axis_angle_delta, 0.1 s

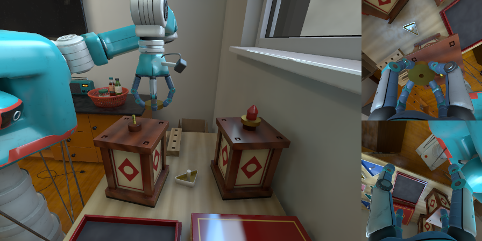R 245 -66 343, 0 0 -100, -9 100 0, 126, tips 0 -73 123, 72 0 123, 0 72 123, -72 0 123. L 362 284 268, 0 0 -100, 63 -78 -1, 42, tips 0 26 123, 27 0 122, 0 -29 123, -28 0 122. Base. Camera 646 -58 427, -45 78 -43, 86 51 2

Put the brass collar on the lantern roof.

right position: 0.0 0.0 0.0
left position: -1.5 -2.6 0.8; rotation: 0.00 0.01 1.00 9.0; gripper: 2.7; thumb: 0.0 -2.4 -1.2; index: -3.2 0.0 -1.7; middle: 0.0 3.4 -1.8; ring: 3.3 0.0 -1.8
base: 0.0 0.0 0.0
